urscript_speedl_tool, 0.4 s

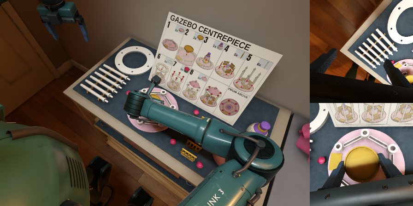R -10 579 362, 19 82 54, 94 0 -34, 74. L -316 418 553, 1 100 0, 100 -1 -8, 110. Base. Camera 647, 0 85 53, 100 0 0

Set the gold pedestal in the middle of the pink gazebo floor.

speedl(in_tool([-0.010, 0.001, 0.022, 0.01, 0.01, 0.01]), a=5) # right
rq_move(92) # right
speedl(in_tool([0.000, 0.000, 0.000, 0.00, 0.00, 0.00]), a=5) # left
rq_move(0) # left
set_base([0.000, 0.000, 0.000])
